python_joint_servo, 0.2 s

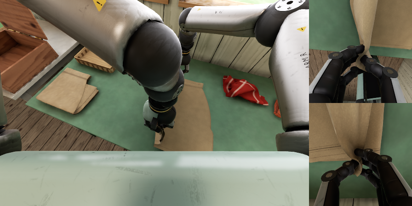R joints 101 14 -122 66 -67 22 72, 644 -147 73, -2 0 -100, 32 95 0, 2, tips 0 -12 144, 23 -3 144, 0 8 147, -23 -3 143. L joints 124 6 -94 136 -65 23 -66, 268 -13 212, 0 1 -100, -34 -94 -1, 1, tips 0 8 144, 23 1 145, 0 -11 148, -23 8 140. Torso joints 711. Base. Head 0 60. Camera 122 1 620, 49 0 -87, 0 -100 0
right.servo_j([1.758, 0.244, -2.136, 1.147, -1.167, 0.384, 1.257])
right.gripper.move(0.002)
right.move_thumb(0.000, -0.012, 0.144)
right.move_index(0.023, -0.003, 0.144)
right.move_middle(0.000, 0.008, 0.147)
right.move_ring(-0.023, -0.003, 0.143)
left.servo_j([2.160, 0.099, -1.642, 2.366, -1.140, 0.399, -1.160])
left.gripper.move(0.001)
left.move_thumb(0.000, 0.008, 0.144)
left.move_index(0.023, 0.001, 0.145)
left.move_middle(0.000, -0.011, 0.148)
left.move_ring(-0.023, 0.008, 0.140)
torso.move(0.711)
base.move(0.000, 0.000, 0.000)
head.move(0.001, 1.051)

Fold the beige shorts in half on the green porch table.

right.servo_j([1.757, 0.242, -2.139, 1.141, -1.164, 0.379, 1.255])
right.gripper.move(0.000)
right.move_thumb(0.000, 0.013, 0.130)
right.move_index(0.023, -0.011, 0.139)
right.move_middle(0.000, -0.010, 0.139)
right.move_ring(-0.023, -0.009, 0.140)
left.servo_j([2.160, 0.104, -1.641, 2.371, -1.138, 0.398, -1.162])
left.gripper.move(0.000)
left.move_thumb(0.000, -0.015, 0.129)
left.move_index(0.023, 0.011, 0.139)
left.move_middle(0.000, 0.010, 0.139)
left.move_ring(-0.023, 0.009, 0.140)
base.move(-0.017, -0.051, 0.008)
